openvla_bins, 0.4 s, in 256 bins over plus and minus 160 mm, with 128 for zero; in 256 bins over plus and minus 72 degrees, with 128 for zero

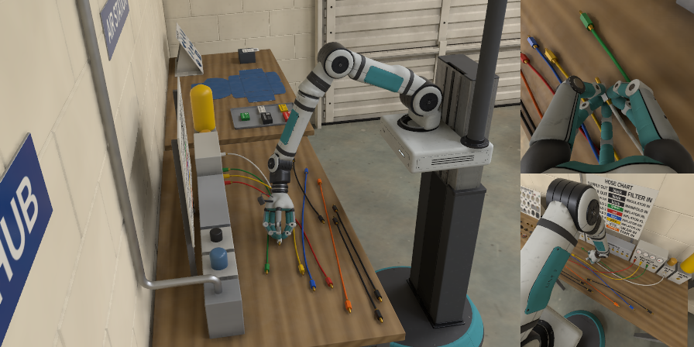R 66 217 1833, -1 99 -12, 10 12 99, 16, tips 0 -18 144, 12 -4 142, 10 11 143, -10 12 143, -14 -5 143. Base. Camera 1118, -5 -87 -49

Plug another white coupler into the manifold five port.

128 124 126 128 128 128 14 128 147 116 104 136 108 114 109 108 142 109 107 152 136 107 128 128 128
